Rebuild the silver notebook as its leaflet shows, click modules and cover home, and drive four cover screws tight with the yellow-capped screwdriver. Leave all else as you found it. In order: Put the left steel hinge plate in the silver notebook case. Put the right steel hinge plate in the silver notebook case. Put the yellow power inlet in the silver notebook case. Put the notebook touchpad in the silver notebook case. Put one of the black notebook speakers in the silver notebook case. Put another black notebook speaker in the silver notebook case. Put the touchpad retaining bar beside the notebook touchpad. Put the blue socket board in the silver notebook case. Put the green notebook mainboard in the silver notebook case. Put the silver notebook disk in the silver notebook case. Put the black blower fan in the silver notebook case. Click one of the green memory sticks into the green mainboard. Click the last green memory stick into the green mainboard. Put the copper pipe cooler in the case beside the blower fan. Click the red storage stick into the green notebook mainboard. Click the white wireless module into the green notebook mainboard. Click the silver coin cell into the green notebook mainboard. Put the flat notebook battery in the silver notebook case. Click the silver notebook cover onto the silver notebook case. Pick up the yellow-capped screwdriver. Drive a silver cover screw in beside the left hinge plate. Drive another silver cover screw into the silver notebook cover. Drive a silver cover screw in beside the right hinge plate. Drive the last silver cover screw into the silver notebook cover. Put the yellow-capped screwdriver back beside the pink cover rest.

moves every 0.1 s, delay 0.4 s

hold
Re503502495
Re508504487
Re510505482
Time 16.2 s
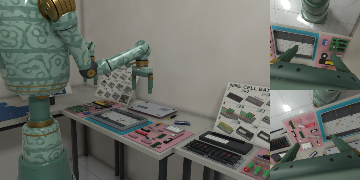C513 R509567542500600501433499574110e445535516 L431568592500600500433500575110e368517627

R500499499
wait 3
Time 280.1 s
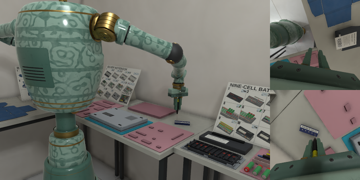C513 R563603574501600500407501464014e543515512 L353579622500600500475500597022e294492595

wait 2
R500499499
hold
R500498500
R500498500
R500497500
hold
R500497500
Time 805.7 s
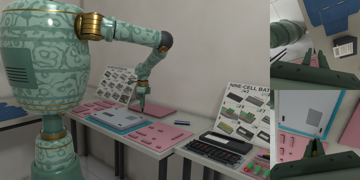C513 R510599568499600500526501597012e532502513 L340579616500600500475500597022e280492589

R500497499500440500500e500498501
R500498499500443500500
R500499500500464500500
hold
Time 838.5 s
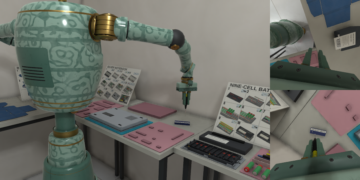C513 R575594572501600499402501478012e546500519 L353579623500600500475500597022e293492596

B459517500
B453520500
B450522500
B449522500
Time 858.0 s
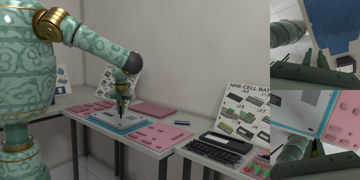C513 R480598539500600501590500457012e496523470 L309579586500600500475500597022e250492559

R500500499501561500500
R500500500500561501500
R500500500500561501500
R500500500500561500500
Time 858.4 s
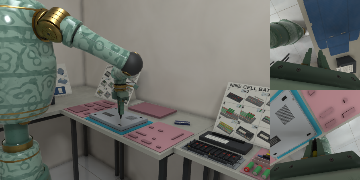C513 R481598539501600501523501403012e496523470 L309579586500600500475500597022e250492559

R500500500500561500500
R499500501501561500500
R499500501501561500500
R499500501501561500500
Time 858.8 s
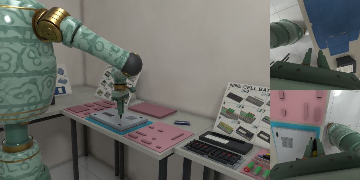C513 R481598539501600499431500428012e496524471 L309579586500600500475500597022e250492559

R500500500500561500500
R500500500500560500500
R500500499501561500500e498504498
R500500499501561499500
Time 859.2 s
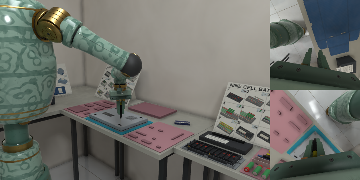C513 R480598539500600498400501509012e495525471 L309579586500600500475500597022e250492559

R500500499501561500500
R500500500501561500500
R500500500501561500500
R500500500501557500500
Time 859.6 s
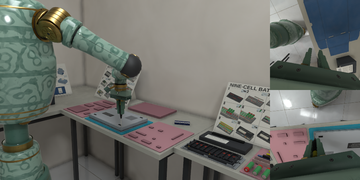C513 R480598539500600498444501583012e495526471 L309579586500600500475500597022e250492559

R500500500501536501500
hold
R500500500501502500500
hold
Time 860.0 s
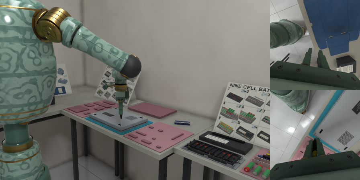C513 R480598539499600499517501599012e495526470 L309579586500600500475500597022e250492559

hold
hold
R500500500500496500500
R500499500499475500500
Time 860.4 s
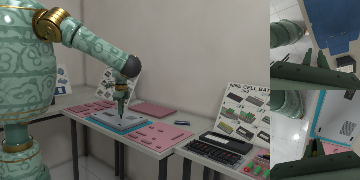C513 R480598539498600501528500596012e495526470 L309579586500600500475500597022e250492559

R500498500499453500500
R500497500499442500500
R500498499499440500500
R499498500499440500500
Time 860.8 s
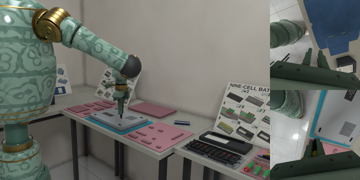C513 R480598539498600500514500599012e495526470 L309579586500600500475500597022e250492559

R499499500499440500500
R500499500499439500500
R500500499499440500500
R500500499500440500500
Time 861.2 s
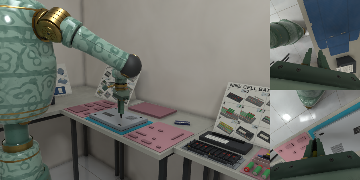C513 R480598539499600498434501575012e495525471 L309579586500600500475500597022e250492559

R500500499500439500500
R501500499500439499500
R501499500500439499500
R500499500499440500500
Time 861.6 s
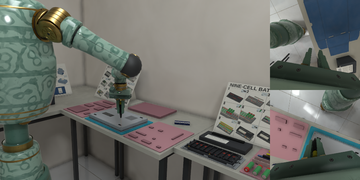C513 R480597539501600498400500496012e495525471 L309579586500600500475500597022e250492559

R500500500499440500500
R500500499499439500500
R500500499500439500500
R501499500500439500500
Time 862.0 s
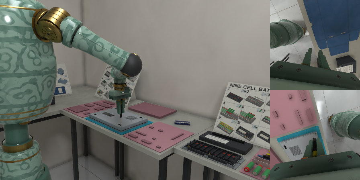C513 R480597539502600500449501414012e495524471 L309579586500600500475500597022e250492559

R501499500499439500500
R501499501499439500500
R500500501499439500500
R500500501500440500500
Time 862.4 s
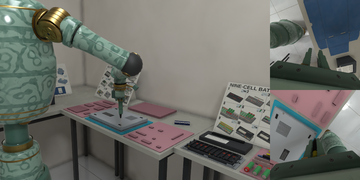C513 R481598539501600501524501403012e496524470 L309579586500600500475500597022e250492559

R499499500500443500500
R500499500500464500500
R500500500500486500500
hold
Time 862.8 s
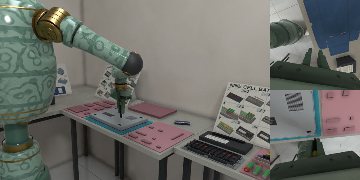C513 R481598539500600501591501458012e496523470 L309579586500600500475500597022e250492559

hold
hold
hold
hold
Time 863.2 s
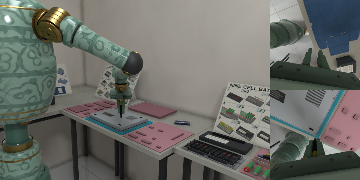C513 R481598539500600502599501489012e496523470 L309579586500600500475500597022e250492559

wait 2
R499501499499487500500
R499502500499474500500
R499501500500469500500
R500501500500476500500
R500501499501507500500
R500500499501540500500
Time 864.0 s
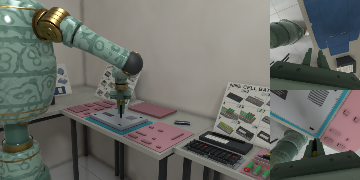C513 R480598539499600501600501507012e496523471 L309579586500600500475500597022e250492559

R501500499501557500500
R501500499501561500500
R501500500501561500500
R500500500500561500500
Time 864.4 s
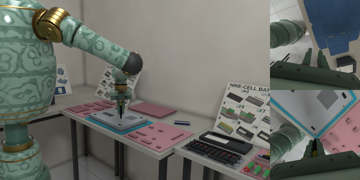C513 R480598539500600502599501489012e496523470 L309579586500600500475500597022e250492559

R500500500500561501500
R500500500501561500500
R500500500501561500500
R499500500500561500500
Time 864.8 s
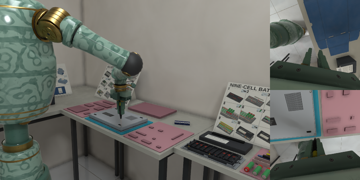C513 R481598539501600501563501422012e496524470 L309579586500600500475500597022e250492559

R499500500500561500500
R499500500500560500500
R499500500501560500500
R499500499501561500500
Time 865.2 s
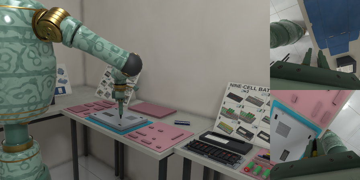C513 R481598539501600500479501402012e496524470 L309579586500600500475500597022e250492559

R499500499501561500500
R500500500500560500500
R500500500500561500500
R500500500501561500500
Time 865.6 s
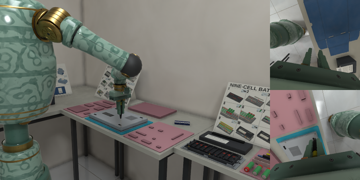C513 R480598539501600499411501455012e495525471 L309579586500600500475500597022e250492559

R500500500501561500500
R501500500501560500500
R501500500501560500500e498504497
R501500500501561501500
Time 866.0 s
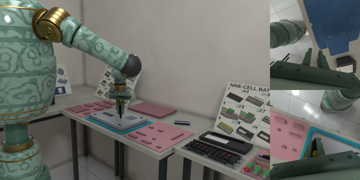C513 R480598539500600498409501541012e495526471 L309579586500600500475500597022e250492559

R500500500500561501500
R500500500500557500500
R500500500500536500500
R500500500500514500500
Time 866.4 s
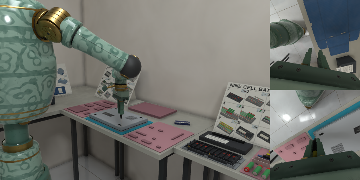C513 R480598539498600499485500599012e494526470 L309579586500600500475500597022e250492559

hold
hold
hold
hold
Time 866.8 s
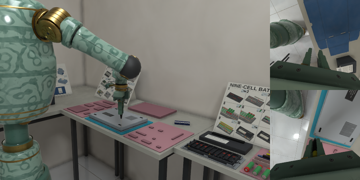C513 R480598539498600499528501596012e494527470 L309579586500600500475500597022e250492559

hold
R499499500500475500500
R499498500500451500500
R499497500500440500500
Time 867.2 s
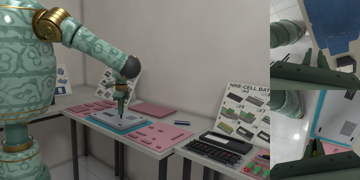C513 R480598539498600499528501596012e494527470 L309579586500600500475500597022e250492559

R500497500499440500500
R500499499499440500500
R500500499499440500500
R500500499500439500500
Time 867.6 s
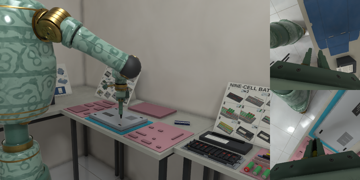C513 R480598539499600499461501592012e495526470 L309579586500600500475500597022e250492559

R500499499500443500500
R500499499500464499500
hold
R500500500500498500500
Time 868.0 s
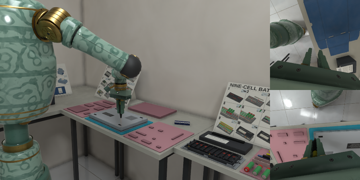C513 R480598539500600498408501539012e495526471 L309579586500600500475500597022e250492559

hold
hold
hold
hold
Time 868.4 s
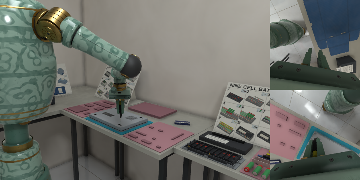C513 R480598539501600499400501508012e495526471 L309579586500600500475500597022e250492559

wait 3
R500500500500475500500
R501500499500450500500
R501500499499440500500
R501500499499440500500
R500500500500439500500
R500500500500439500500
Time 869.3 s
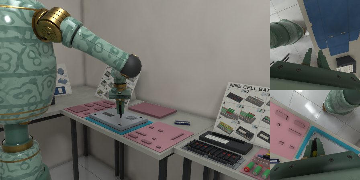C513 R480598539501600499401501484012e495525470 L309579586500600500475500597022e250492559

R500500500499439500500
R501500501499439500500
R500500501500439500500
R499500500500439500500
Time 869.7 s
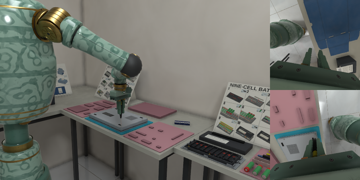C513 R480598539501600500449501414012e495525470 L309579586500600500475500597022e250492559

R500500500500439499500
R500500500500440499500
R500500500499439500500
R500500500499439500500
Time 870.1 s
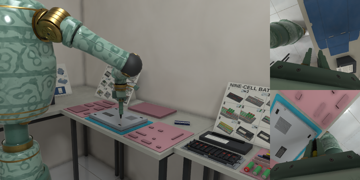C513 R481598539501600501536501407012e496524470 L310579586500600500475500597022e250492559

R500500500500439500500
R500500500500447500500
R500500500500488500500
R500500500501534500500
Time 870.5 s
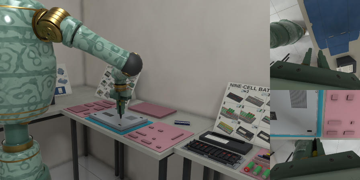C513 R481598539500600501595500469012e496524470 L309579586500600500475500597022e250492559

R500500499501556501500
R500500499501560501500
R500500499500560501500
R500500500500560500500
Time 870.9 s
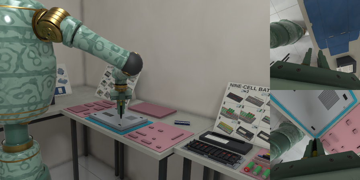C513 R481598539500600502600500509012e496524470 L309579586500600500475500597022e250492559

R500500500500561500500
R500500499500561500500
R500500499500561500500
R499500499500561500500
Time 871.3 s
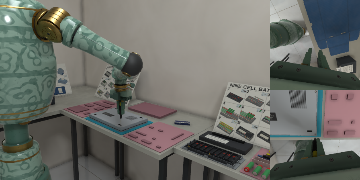C513 R481598539500600502571501430012e496524470 L309579586500600500475500597022e250492559

R499500500500560500500
R499500500500560500500
R499500500501561500500
R500500499501561499500
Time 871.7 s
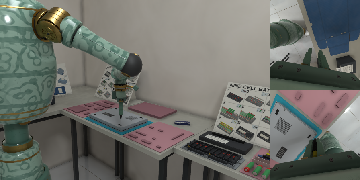C513 R481598539501600501490501400012e495525470 L309579586500600500475500597022e250492559

R500500499501561500500
R500500500501561500500e498504499
R500500500501561501500
R500500500501560501500
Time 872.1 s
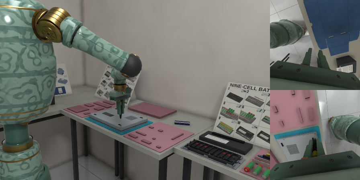C513 R480598539502600499417501445012e495525471 L309579586500600500475500597022e250492559

R500500500501561501500
R500500500500561500500
R500500500500561500500
R500500500500560500500
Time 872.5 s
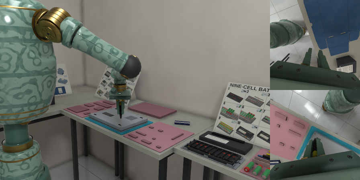C513 R480598539500600499408500540012e494526470 L309579586500600500475500597022e250492559

R500500500500561500500
R500500500501557500500
R500500501501537500500
hold
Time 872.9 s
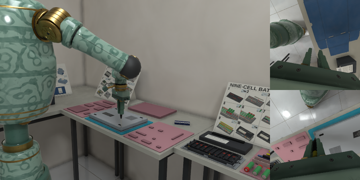C513 R480598539499600499473501596012e494527470 L309579586500600500475500597022e250492559

hold
hold
hold
hold
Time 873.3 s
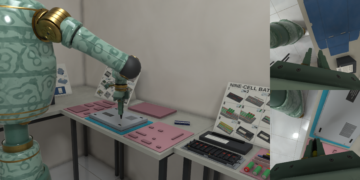C513 R480599539498600499527501596012e494527470 L309579586500600500475500597022e250492559

hold
R499499499500476500500
R499498499499451500500
R500497500499440500500
